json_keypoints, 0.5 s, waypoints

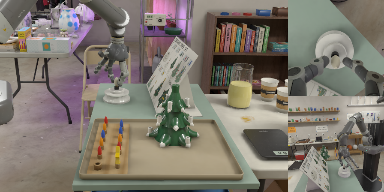R 617 184 98, -2 5 -100, -33 94 5, 30, tips 0 -28 176, 30 124 157, 0 26 178, -30 124 157. Base. Camera 193 -1164 555, 36 86 -36, 93 -38 2
{"arm": {"points": [619.2, 178.0, 217.9, 625.1, 160.0, 96.8, 608.6, 207.0, 99.3], "thumb": [0.0, -27.6, 175.7], "index": [30.3, 124.5, 157.0], "middle": [0.0, 25.6, 178.1], "ring": [-30.3, 124.2, 156.9]}, "base": [0.0, 0.0, 0.000]}

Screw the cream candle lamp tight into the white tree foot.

{"arm": {"points": [618.9, 178.0, 218.3, 622.4, 166.8, 97.5, 610.6, 200.6, 99.3], "thumb": [0.0, -23.8, 176.8], "middle": [0.0, 16.3, 178.1], "ring": [-30.3, 124.3, 156.8]}, "base": [0.1, 0.0, 0.000]}
